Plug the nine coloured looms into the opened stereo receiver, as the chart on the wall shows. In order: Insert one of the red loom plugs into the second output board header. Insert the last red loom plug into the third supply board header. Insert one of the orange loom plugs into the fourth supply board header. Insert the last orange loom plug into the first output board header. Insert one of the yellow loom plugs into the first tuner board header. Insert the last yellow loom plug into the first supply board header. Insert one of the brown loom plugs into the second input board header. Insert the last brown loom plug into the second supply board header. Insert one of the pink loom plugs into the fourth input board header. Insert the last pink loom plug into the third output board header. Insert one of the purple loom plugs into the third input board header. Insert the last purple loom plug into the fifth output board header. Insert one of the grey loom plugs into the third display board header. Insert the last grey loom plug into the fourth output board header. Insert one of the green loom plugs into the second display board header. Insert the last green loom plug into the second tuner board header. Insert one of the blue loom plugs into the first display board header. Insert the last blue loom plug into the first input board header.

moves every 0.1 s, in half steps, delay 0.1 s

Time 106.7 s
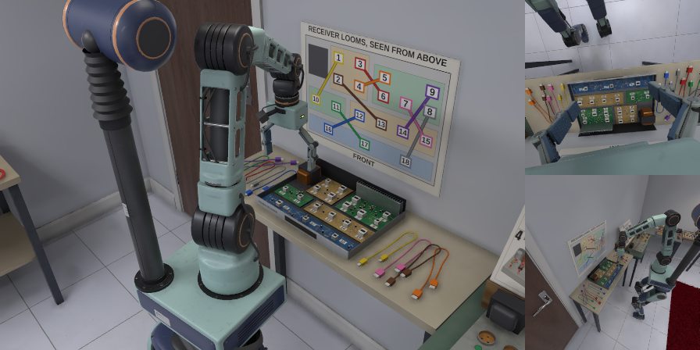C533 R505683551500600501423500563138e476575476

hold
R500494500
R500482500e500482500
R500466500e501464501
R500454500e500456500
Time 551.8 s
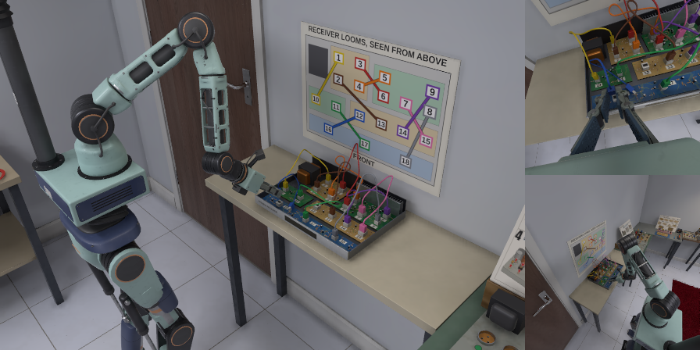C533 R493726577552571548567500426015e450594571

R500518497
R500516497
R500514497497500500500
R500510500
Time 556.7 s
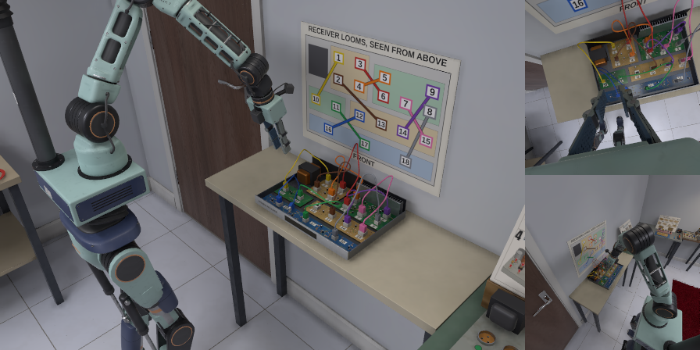C533 R501687584523595520566500425030e416567582

hold
hold
hold
R502502501
R510504503500500497500
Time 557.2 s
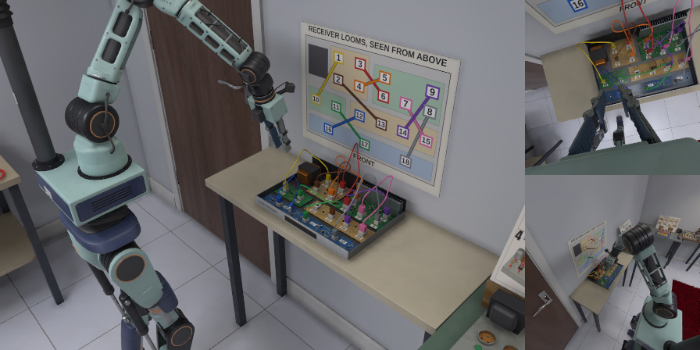C533 R501687584523595520567500425030e417568582

R522508504499498492500
R534512505498498486500
R544514504497498483500e516508495
R552516503494498481500e522510494
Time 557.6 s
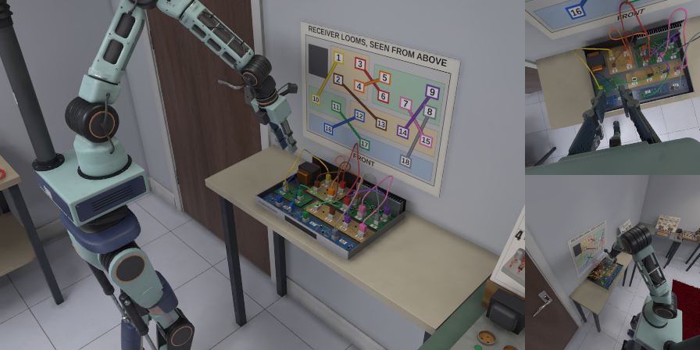C533 R507689585529594519567494426030e418569583

R562520500492500477500e525514493
R567522499492502474500e530516492
R567524492487504473500e533518489
R566526484484506474500e535520486
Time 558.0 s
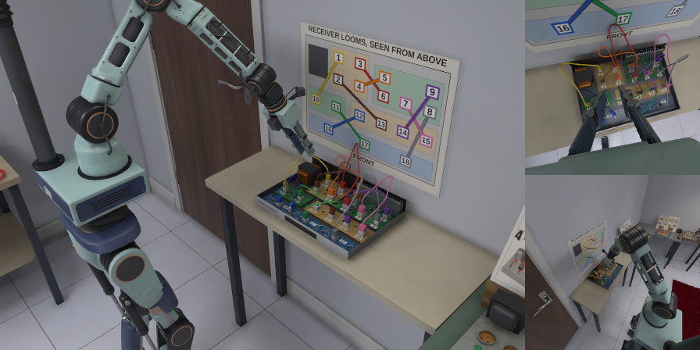C533 R521694585545588514565479427030e424572582

R563526474482508474500e538522481
R554526463478512476500e542522476
R543528457474516481500e543524472
R536526454471514486500e545528468
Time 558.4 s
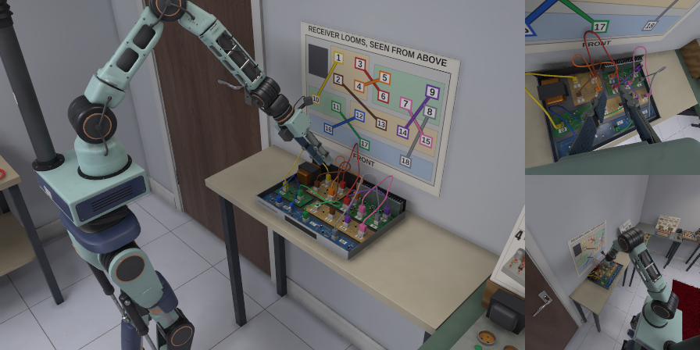C533 R533700578560580497554457428030e433577579

R525526452465512494500e546532467
R519520460463508503500e544534470
R504522471465504514500e538534475
R491524481469502522500e535534476
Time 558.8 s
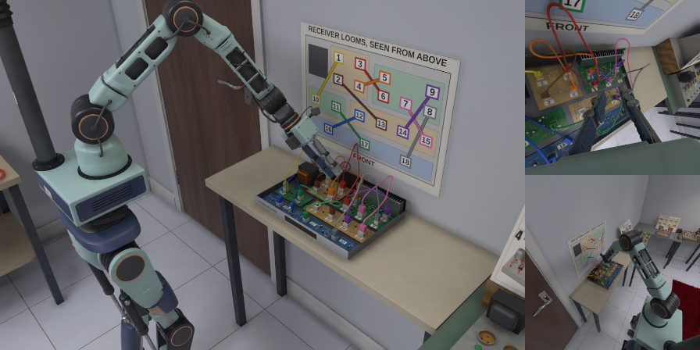C533 R538705569560575472548439437030e442584572

R478526486473500530500e532534476
R467528491480498535500e528530476
R458528497484496540500e527530473
R450526504488496543500e524530473
